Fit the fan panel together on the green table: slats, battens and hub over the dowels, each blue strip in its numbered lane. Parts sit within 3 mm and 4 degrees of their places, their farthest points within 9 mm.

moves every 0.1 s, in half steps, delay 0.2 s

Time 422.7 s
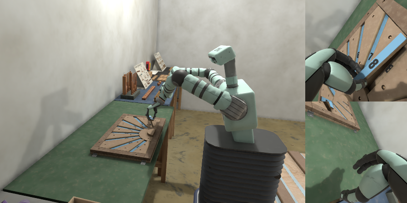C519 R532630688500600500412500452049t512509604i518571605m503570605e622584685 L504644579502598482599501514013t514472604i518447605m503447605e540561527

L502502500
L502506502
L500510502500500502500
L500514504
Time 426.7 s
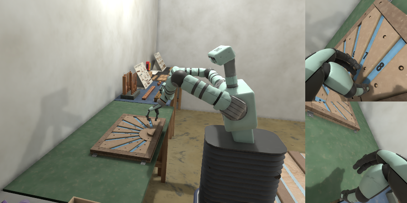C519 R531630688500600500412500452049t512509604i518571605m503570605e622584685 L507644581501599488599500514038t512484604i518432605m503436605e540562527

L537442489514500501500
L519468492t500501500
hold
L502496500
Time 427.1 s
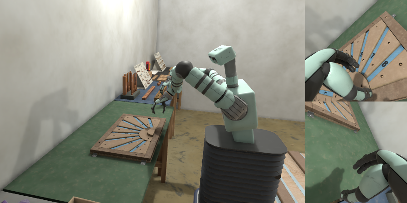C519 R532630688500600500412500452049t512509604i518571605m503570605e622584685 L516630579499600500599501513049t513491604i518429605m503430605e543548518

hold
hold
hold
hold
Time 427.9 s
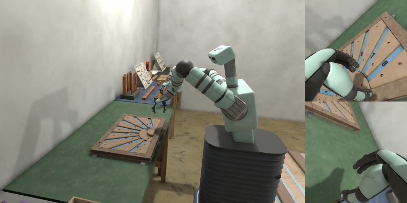C519 R532630688500600500412500452049t512509604i518571605m503570605e622584685 L516630579500600499599500514050t513492604i518429605m503430605e544547518

hold
hold
hold
hold
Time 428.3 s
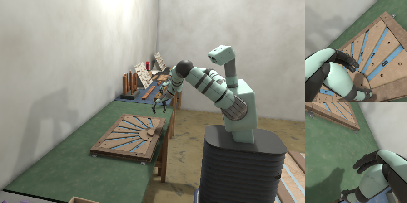C519 R532630688500600500412500452049t512509604i518571605m503570605e622584685 L516630579500600499599500514050t513492604i518429605m503430605e544547518

done
